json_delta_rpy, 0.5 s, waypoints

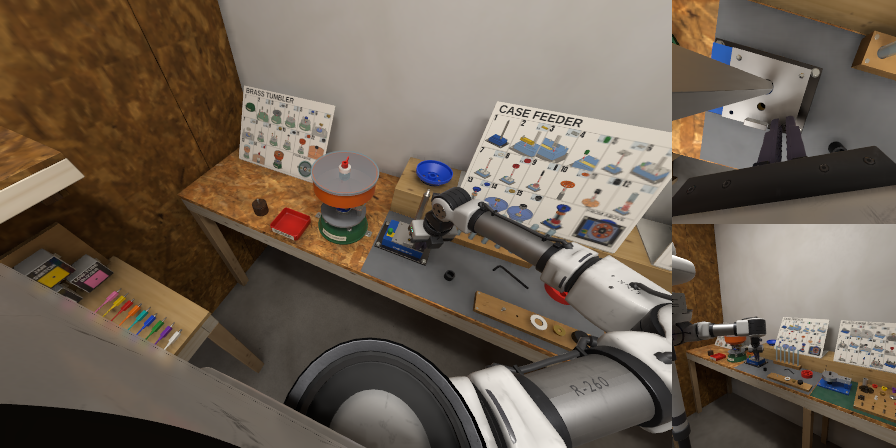R 732 -52 59, 18 7 -98, 41 -91 1, 8. Base. Camera 241 29 666, 60 24 -77, 37 -93 0

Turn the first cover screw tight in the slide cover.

{"arm": {"position": {"x": -1.1, "y": -2.6, "z": 0.0}, "rotation": {"roll": 0.5, "pitch": 0.0, "yaw": -48.7}, "grip": 0.05}, "base": {"forward": 0.1, "left": 0.5, "turn_left": 0.0}}
